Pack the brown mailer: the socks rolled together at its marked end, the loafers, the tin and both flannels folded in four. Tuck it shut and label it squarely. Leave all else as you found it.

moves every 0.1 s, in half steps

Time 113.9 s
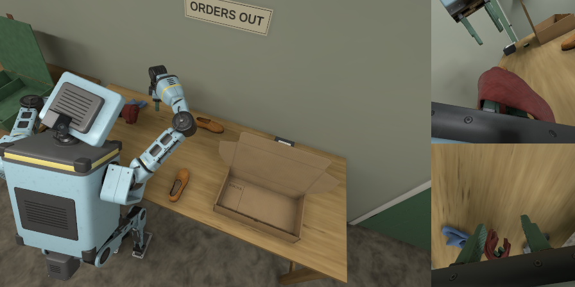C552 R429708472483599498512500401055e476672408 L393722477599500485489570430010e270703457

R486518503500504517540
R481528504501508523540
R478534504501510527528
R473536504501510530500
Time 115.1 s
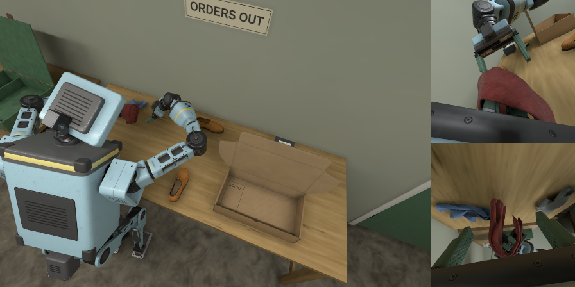C552 R413729475428568513487505401100e490696400 L393722477599500485489570430010e270704457

R477532506501510530500
R477532506501510530500
R477532506503510531500
R479528505503510528500
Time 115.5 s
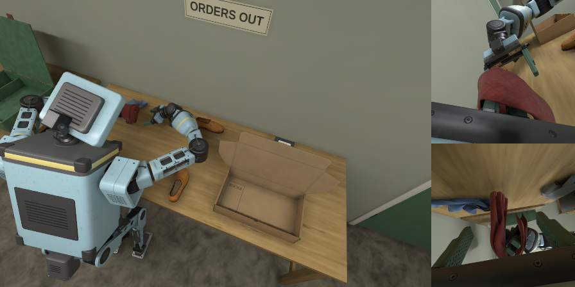C552 R408737476415549520478502402100e492707397 L393722477599500485489570430010e270704457

R484524506502510526500
R488520504502508518500
R492514502501504513500
R494506501500502507500
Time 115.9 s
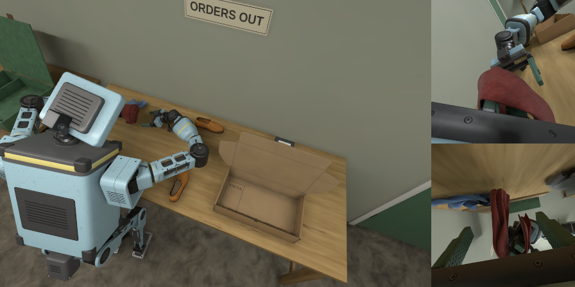C552 R406740477411539525473500404100e492714395 L393722477599500485489570430010e270704457

hold
hold
hold
R483496503504496512480 L500482500
R467492509508494524500 L500464500
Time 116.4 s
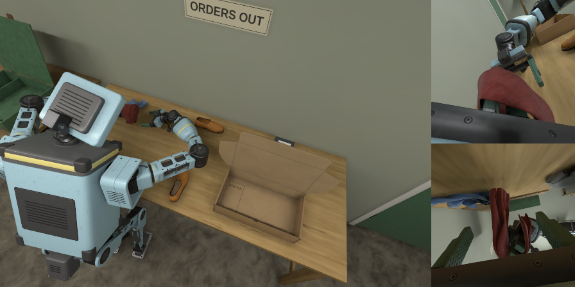C552 R404740477409534524474500403098e492717396 L393720477599500485489570430010e270703456

R463490511507494529500e477564513 L502458501
R466488511507494529500e472570512 L502458501
R466490508508494527500e468570512 L500458500
R468490507506496526500e466564511 L500462500
